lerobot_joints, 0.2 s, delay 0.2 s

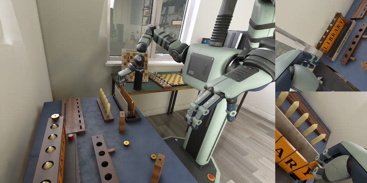R joints 149 62 15 135 38 33 -34, 434 -304 115, 8 -2 -100, 99 -7 8, 0, tips 12 32 104, 20 44 106, 6 45 105, -8 36 47. L joints 159 0 -48 108 -51 -21 -23, 474 356 309, 1 0 -100, -97 26 -1, 81, tips 13 10 103, 18 -89 104, 3 -89 105, -11 -90 102. Torso joints 581. Base. Camera 729 503 463, -42 -81 -41, -90 42 10
{"right_j1.pos": 149.2, "right_j2.pos": 61.7, "right_j3.pos": 14.7, "right_j4.pos": 135.5, "right_j5.pos": 38.1, "right_j6.pos": 32.7, "right_j7.pos": -34.3, "right_grip.pos": 0, "right_thumb_x.pos": 12.4, "right_thumb_y.pos": 31.9, "right_thumb_z.pos": 104.3, "right_index_x.pos": 20.0, "right_index_y.pos": 44.3, "right_index_z.pos": 105.5, "right_middle_x.pos": 5.9, "right_middle_y.pos": 44.8, "right_middle_z.pos": 105.3, "right_ring_x.pos": -8.3, "right_ring_y.pos": 35.9, "right_ring_z.pos": 47.1, "left_j1.pos": 158.5, "left_j2.pos": 0.2, "left_j3.pos": -47.9, "left_j4.pos": 107.6, "left_j5.pos": -51.0, "left_j6.pos": -21.2, "left_j7.pos": -22.7, "left_grip.pos": 100, "left_thumb_x.pos": 12.6, "left_thumb_y.pos": 10.3, "left_thumb_z.pos": 103.3, "left_index_x.pos": 17.7, "left_index_y.pos": -89.0, "left_index_z.pos": 104.3, "left_middle_x.pos": 3.4, "left_middle_y.pos": -89.5, "left_middle_z.pos": 105.3, "left_ring_x.pos": -10.5, "left_ring_y.pos": -90.1, "left_ring_z.pos": 102.1, "t1.pos": 581.2, "forward.pos": 0.0, "left.pos": 0.0, "turn_left.pos": 0.0}

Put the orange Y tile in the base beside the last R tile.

{"right_j1.pos": 148.7, "right_j2.pos": 61.8, "right_j3.pos": 14.7, "right_j4.pos": 135.4, "right_j5.pos": 37.6, "right_j6.pos": 32.6, "right_j7.pos": -34.4, "right_grip.pos": 0, "right_thumb_x.pos": 14.2, "right_thumb_y.pos": 46.0, "right_thumb_z.pos": 98.3, "right_index_x.pos": 18.0, "right_index_y.pos": 36.3, "right_index_z.pos": 102.3, "right_middle_x.pos": 4.9, "right_middle_y.pos": 37.4, "right_middle_z.pos": 101.9, "right_ring_x.pos": -8.2, "right_ring_y.pos": 36.0, "right_ring_z.pos": 47.2, "left_j1.pos": 158.5, "left_j2.pos": 0.2, "left_j3.pos": -47.9, "left_j4.pos": 107.6, "left_j5.pos": -51.0, "left_j6.pos": -21.2, "left_j7.pos": -22.7, "left_grip.pos": 100, "left_thumb_x.pos": 12.6, "left_thumb_y.pos": 10.3, "left_thumb_z.pos": 103.3, "left_index_x.pos": 17.7, "left_index_y.pos": -89.0, "left_index_z.pos": 104.3, "left_middle_x.pos": 3.4, "left_middle_y.pos": -89.5, "left_middle_z.pos": 105.3, "left_ring_x.pos": -10.5, "left_ring_y.pos": -90.1, "left_ring_z.pos": 102.1, "t1.pos": 581.2, "forward.pos": 0.2, "left.pos": -0.2, "turn_left.pos": 0.0}
